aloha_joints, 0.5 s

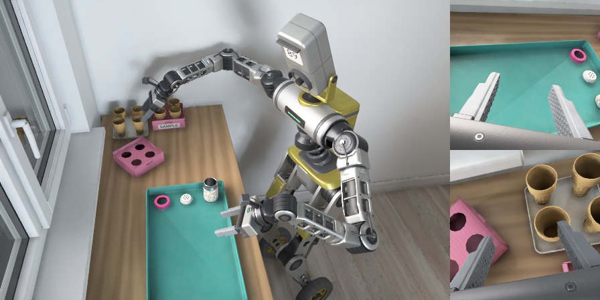R joints 63 84 -65 95 -116 52 36, 518 -525 135, 65 -20 -74, -30 -95 0, 76. L joints 40 52 -16 107 -101 70 -11, 534 239 222, 62 -55 -56, -66 -75 0, 60. Torso joints 406. Base. Camera 881 898 1147, -36 -67 -65, -88 48 0
[0.705, 0.908, -0.279, 1.869, -1.764, 1.222, -0.193, 0.55, 1.105, 1.468, -1.129, 1.664, -2.031, 0.916, 0.635, 0.69, 0.406, 0.000, 0.000, 0.000]

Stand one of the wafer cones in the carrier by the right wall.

[0.705, 0.908, -0.279, 1.869, -1.764, 1.222, -0.192, 0.55, 1.069, 1.422, -1.141, 1.577, -2.167, 0.959, 0.847, 0.66, 0.406, 0.000, 0.000, 0.000]
